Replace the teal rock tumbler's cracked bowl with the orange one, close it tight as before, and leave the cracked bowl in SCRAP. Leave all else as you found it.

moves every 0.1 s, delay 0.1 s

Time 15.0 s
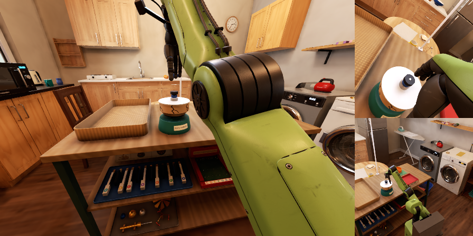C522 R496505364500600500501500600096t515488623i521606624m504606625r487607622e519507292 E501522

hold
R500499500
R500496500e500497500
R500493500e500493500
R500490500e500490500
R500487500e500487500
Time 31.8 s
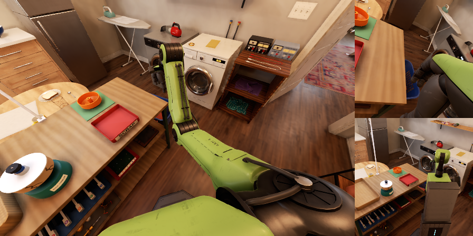C552 R479595378500600500450500586063t515508625i523586626m506586625r490540566e512599310 E485552

B500500586
B500500587
B500500586
B500500584
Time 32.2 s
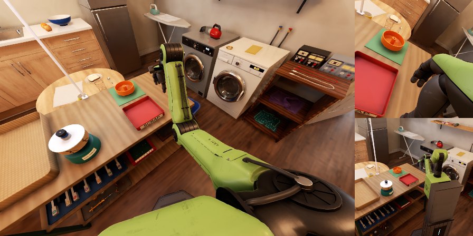C552 R479595378500600500450500586063t515508625i523586626m506586625r490540566e512599310 E485552

B500500582
B500500581
B500500579
B500500576
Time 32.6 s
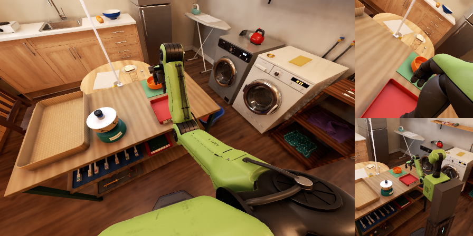C552 R479595378500600500450500586063t515508625i523586626m506586625r490540566e509599311 E485552

B500500572
B500500568
B500500564
R500500500 B500500560
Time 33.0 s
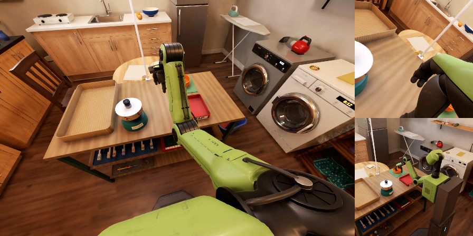C552 R479595378500600500450500586063t515508625i523586626m506586625r490540566e511599311 E485552

B500500555
B500500551
B500500545
B500500540
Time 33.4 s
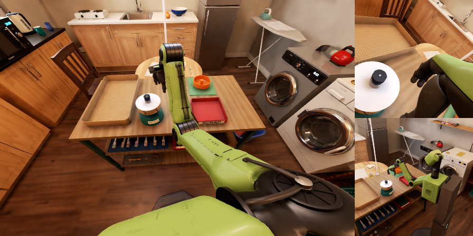C552 R480595378500600500450500586063t515508625i523586626m506586625r490540566e511599311 E485552

R501500500 B500500534
B500500528
B500500521
B500500516
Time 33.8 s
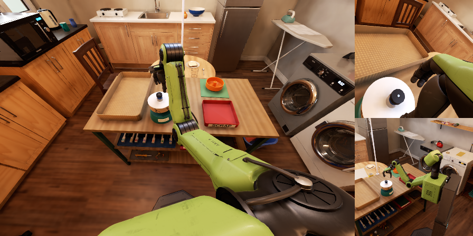C552 R480595378500600500450500586063t515508625i523586626m506586625r490540566e510599311 E485552

R501499499 B500500510
hold
R500500500
hold
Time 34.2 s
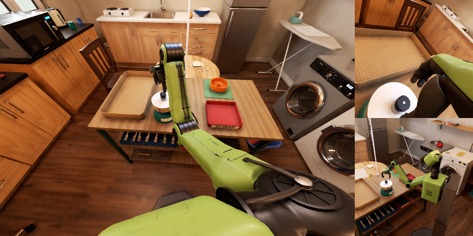C552 R480595378500600500450500587063t515508625i523586626m506586625r490540566e510599311 E485552

hold
R500501501500501501500m500499500
R501508505498508504500t500504500i500496500m500495500
R503517510496515508500
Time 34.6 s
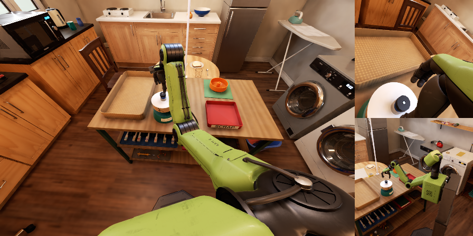C552 R480597379497600499454500589062t515508625i523585626m506584625r490540566e510600311 E485552

R504524511495522513500t500504500i500496500m500495500
R504527509496525516500t500504500i500496500m500495500
R504525505497523516500t500504500i500496500m500495500
R503521501498520515500t500504500i500495500m500495500
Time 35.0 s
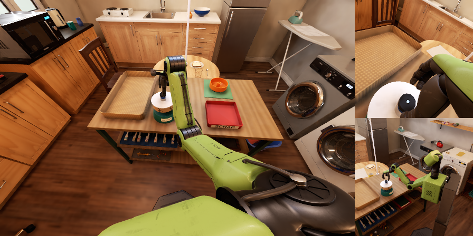C552 R481606382478598496482500598052t515513625i523581626m506579625r490540566e513605308 E485552

R503515500499515511500t500504500i500495500m500495500
R502511500500510508500t500504500i500494500m500495500
Rt500504500i500494500m500495500
R500502500t500504500i500494500m500495500
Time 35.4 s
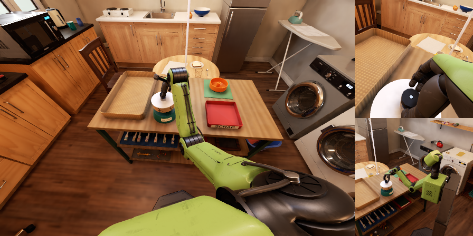C552 R481612382463593501502500600040t515517625i523574626m506572625r490540566e516612302 E485552

R500500500500500500500t500505500i500494500m500495500
R500500500t500505500i500494500m500495500
Rt500505500i500494500m500498500
Rt500504499i500497499
